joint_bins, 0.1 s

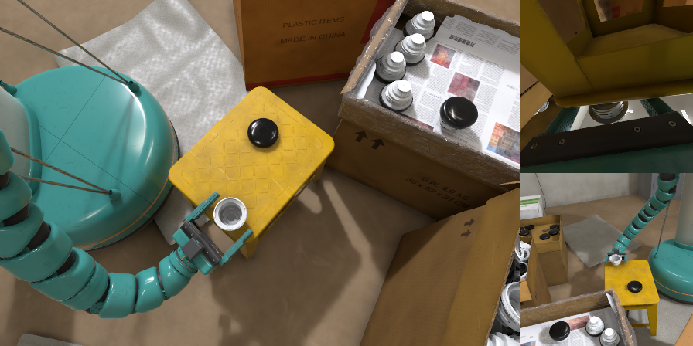R joints 0 -5 19 6 -2 35 39, 382 -347 295, 85 43 30, -45 90 0, 98. Torso joints 237. Camera 400 -499 967, 10 32 -94, 96 -29 0

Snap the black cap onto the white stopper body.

132 124 132 134 132 122 131 227 128
